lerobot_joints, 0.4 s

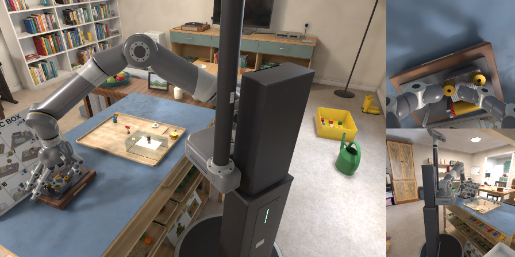R joints -56 51 15 76 -32 64 -47, 336 602 874, 1 0 -100, -24 97 0, 19, tips 0 -22 158, 30 123 158, 0 20 160, -30 124 158. Torso joints 746. Base. Camera -539 561 1566, 72 -45 -54, -53 -85 0
{"j1.pos": -56.4, "j2.pos": 50.8, "j3.pos": 14.6, "j4.pos": 76.4, "j5.pos": -31.6, "j6.pos": 63.8, "j7.pos": -47.1, "grip.pos": 12, "thumb_x.pos": 0.0, "thumb_y.pos": -22.1, "thumb_z.pos": 157.8, "index_x.pos": 30.3, "index_y.pos": 123.3, "index_z.pos": 158.1, "middle_x.pos": 0.0, "middle_y.pos": 19.8, "middle_z.pos": 160.1, "ring_x.pos": -30.3, "ring_y.pos": 123.5, "ring_z.pos": 157.6, "t1.pos": 746.4, "forward.pos": 0.0, "left.pos": 0.0, "turn_left.pos": 0.0}

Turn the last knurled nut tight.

{"j1.pos": -53.2, "j2.pos": 51.7, "j3.pos": 20.0, "j4.pos": 76.3, "j5.pos": -37.0, "j6.pos": 65.0, "j7.pos": -71.7, "grip.pos": 6, "thumb_x.pos": 0.0, "thumb_y.pos": -17.1, "thumb_z.pos": 157.8, "index_x.pos": 30.3, "index_y.pos": 124.8, "index_z.pos": 156.6, "middle_x.pos": 0.0, "middle_y.pos": 14.6, "middle_z.pos": 160.3, "ring_x.pos": -30.3, "ring_y.pos": 124.5, "ring_z.pos": 156.6, "t1.pos": 746.4, "forward.pos": 0.0, "left.pos": 0.0, "turn_left.pos": 0.0}
